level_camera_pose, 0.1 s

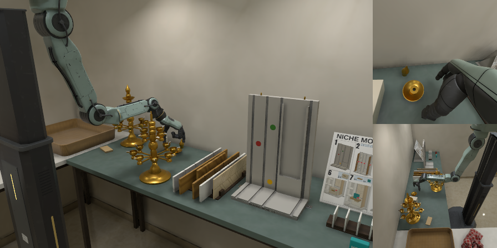R -88 584 1613, -2 99 11, 100 1 9, 63, tips 19 0 149, 19 112 150, 8 53 89, -13 49 80. Base. Camera 1484, -1 29 96, 100 3 0
R478646653498599511600501509063t500500500i500500500m500500500r500500500 B500500500

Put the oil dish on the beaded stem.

R479654659498597523600500506063
